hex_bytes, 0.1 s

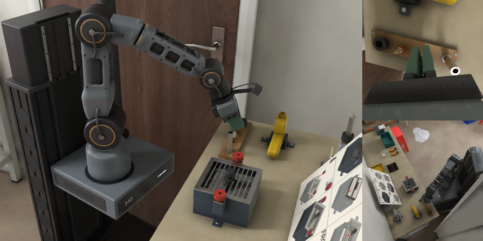R 181 662 1076, 47 88 1, 2 0 -100, 6. Base. Camera 740, 1 52 86, 100 -2 0

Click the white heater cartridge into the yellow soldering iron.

8A37F975B800800800FFF800800800
